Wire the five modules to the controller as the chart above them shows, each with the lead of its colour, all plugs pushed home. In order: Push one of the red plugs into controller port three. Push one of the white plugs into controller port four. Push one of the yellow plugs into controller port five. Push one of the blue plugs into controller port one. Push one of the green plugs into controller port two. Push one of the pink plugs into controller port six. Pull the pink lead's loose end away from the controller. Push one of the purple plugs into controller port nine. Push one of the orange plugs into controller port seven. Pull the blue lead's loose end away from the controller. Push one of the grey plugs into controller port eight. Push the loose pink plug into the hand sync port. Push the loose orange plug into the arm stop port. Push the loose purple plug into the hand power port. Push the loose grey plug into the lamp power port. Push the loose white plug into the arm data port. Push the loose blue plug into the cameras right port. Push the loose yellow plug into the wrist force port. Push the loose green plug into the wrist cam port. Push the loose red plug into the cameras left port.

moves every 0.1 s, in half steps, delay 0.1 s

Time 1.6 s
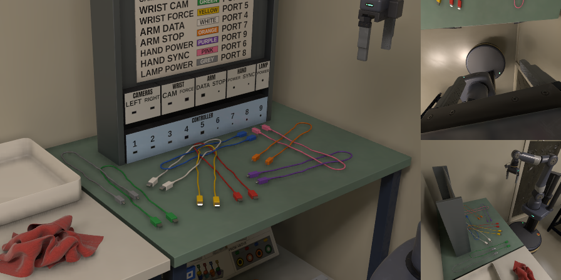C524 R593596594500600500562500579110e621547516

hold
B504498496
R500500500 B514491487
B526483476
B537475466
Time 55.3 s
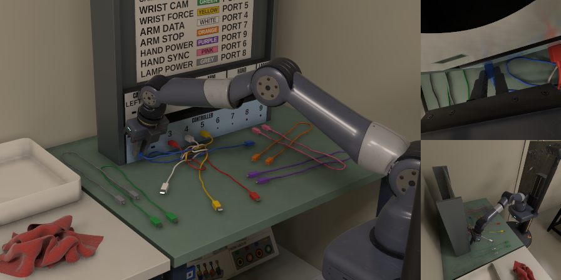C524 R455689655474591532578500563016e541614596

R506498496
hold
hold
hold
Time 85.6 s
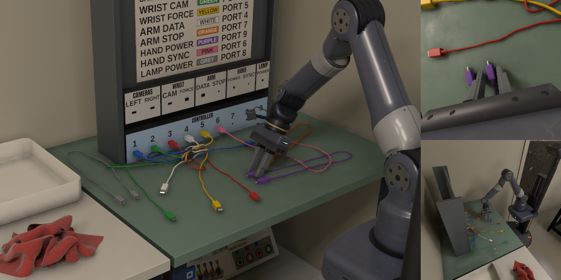C524 R534695639460588475447500585023e585579607

hold
hold
R502498501
R502492501
R504486501
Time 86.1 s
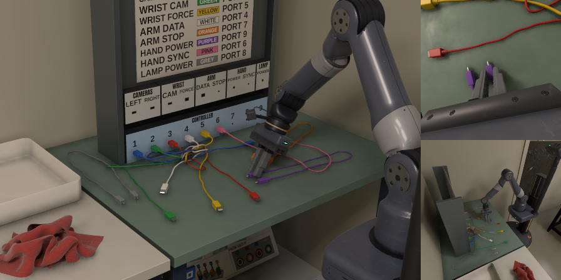C524 R534695639460588474447500585012e585579607

R506472502
R508460503
R508460503
R508466503
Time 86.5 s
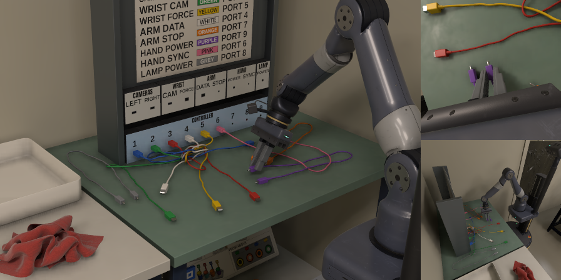C524 R535689640460588475447500585012e587577604

R504480501
R502492501
hold
hold
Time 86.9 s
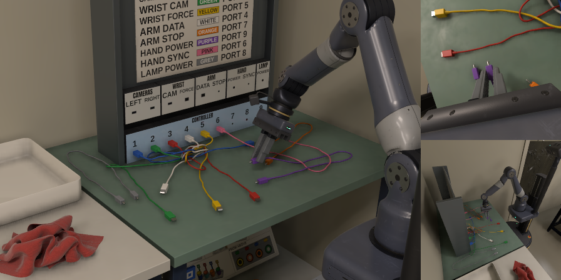C524 R536685640460588474447500585012e589575602

hold
hold
R512492544502520501500
R526484589503540499500
R531480606500548500500
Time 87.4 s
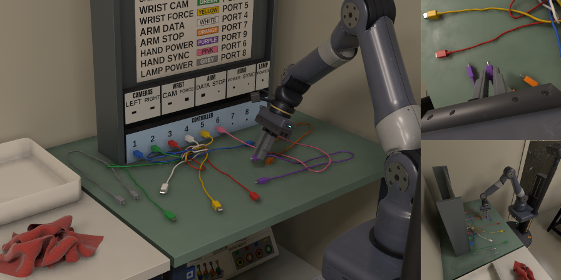C524 R537684647458588479456500590012e590575603

R531482606500548500500
R531482606501548498500
R531482606501548498500
R533480607503548499500
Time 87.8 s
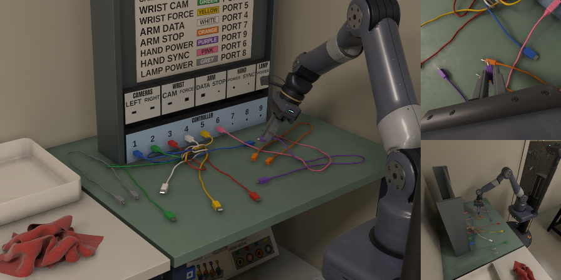C524 R544680670454589495490501599012e594578609

R533482607503548499500
R532482604502546501500
R532482604500546500500
R535482607501548498500
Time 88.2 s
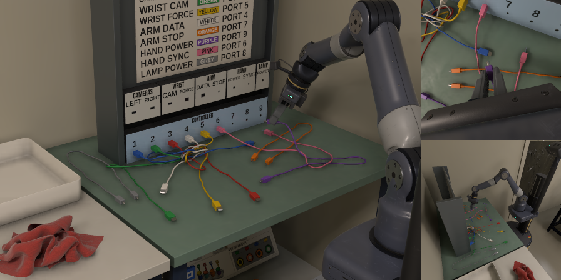C524 R551676694455589511525501597012e597582615

R530488603503550499500
R517514597502554501500
R503542588500556500500
R485566569501550498500
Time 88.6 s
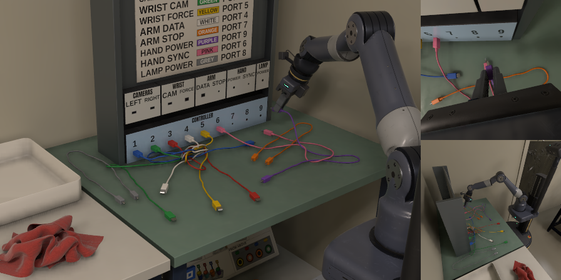C524 R556678716463589527560501580012e597591624

R472570552503542499500
R474546531502524501500
R484516516
hold
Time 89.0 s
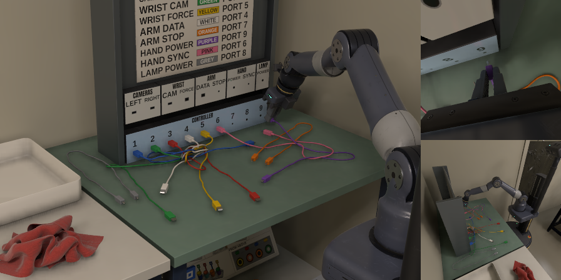C524 R551689727472589535578501562012e592604631

hold
hold
hold
R494496504
R490496509503502499500
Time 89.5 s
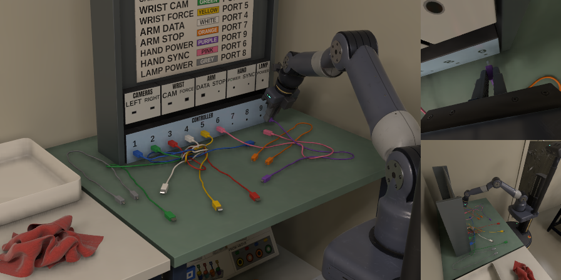C524 R551689727471589535578501562012e591605631

R490496509
R492496510502500501500
R492498512
R492500512
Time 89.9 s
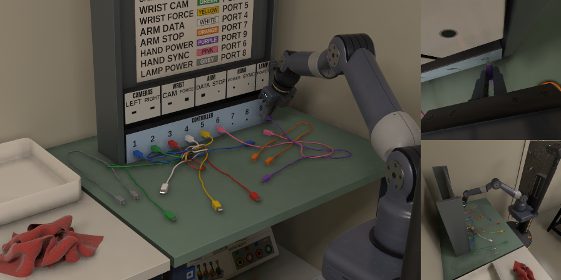C524 R548689729472589536579500562012e590607632

R489498513
R488498515
R489498513
R494498506
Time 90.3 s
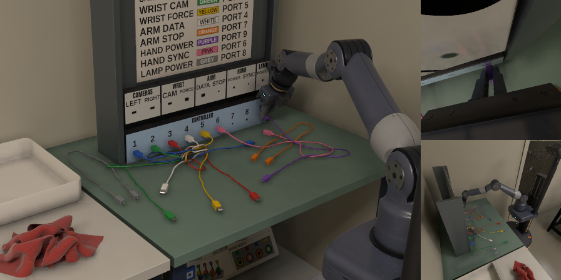C524 R547689731472590535579500562012e589611634

R497498501
R504498495
hold
hold
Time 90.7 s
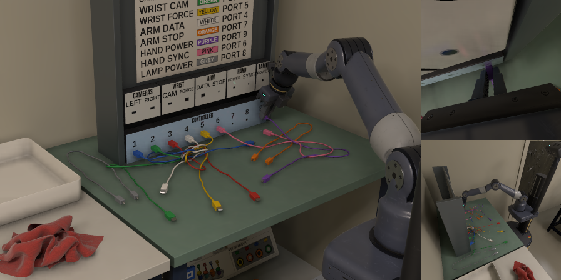C524 R547689731472589536579500562012e589610634

hold
R501498496498500499514
R501498498498500499511
hold
hold
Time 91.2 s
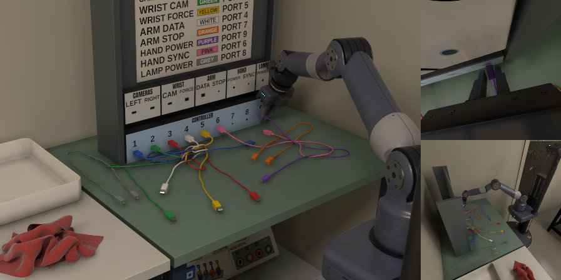C524 R547689731472589536579500562023e589610634

hold
hold
R510468484500498500500
R517442468502492501504
R513448450502472501500
